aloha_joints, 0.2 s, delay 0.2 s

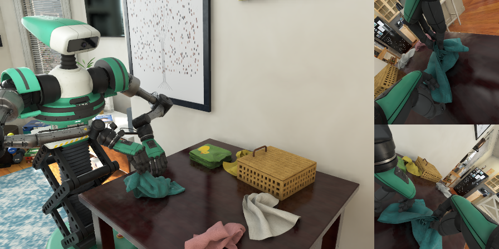R joints 78 43 -90 123 24 -54 62, 473 17 850, 22 14 -96, 79 56 26, 3, tips 16 35 125, 22 52 126, 6 53 126, -12 47 122, -28 49 110. L joints 32 53 -53 132 21 -71 51, 413 115 776, 0 0 -100, -96 26 0, 40, tips 15 -20 125, 21 -75 126, 4 -76 125, -13 -74 121, -28 -75 109. Torso joints 210. Camera 1264 -603 1352, -63 71 -32, 75 66 -3
[0.555, 0.927, -0.917, 2.297, 0.366, -1.242, 0.893, 0.42, 0.015, -0.020, 0.125, 0.021, -0.075, 0.126, 0.004, -0.076, 0.125, -0.013, -0.074, 0.121, -0.028, -0.075, 0.109, 1.368, 0.751, -1.579, 2.144, 0.417, -0.941, 1.080, 0.03, 0.016, 0.035, 0.125, 0.022, 0.052, 0.126, 0.006, 0.053, 0.126, -0.012, 0.047, 0.122, -0.028, 0.049, 0.110, 0.210]

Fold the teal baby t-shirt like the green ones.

[0.585, 0.878, -0.924, 2.270, 0.384, -1.280, 0.878, 0.42, 0.015, -0.020, 0.124, 0.021, -0.074, 0.125, 0.004, -0.075, 0.125, -0.013, -0.074, 0.121, -0.028, -0.077, 0.109, 1.368, 0.751, -1.579, 2.144, 0.418, -0.941, 1.079, 0.00, 0.020, 0.078, 0.103, 0.019, 0.028, 0.114, 0.005, 0.040, 0.119, -0.012, 0.047, 0.122, -0.028, 0.049, 0.110, 0.210]
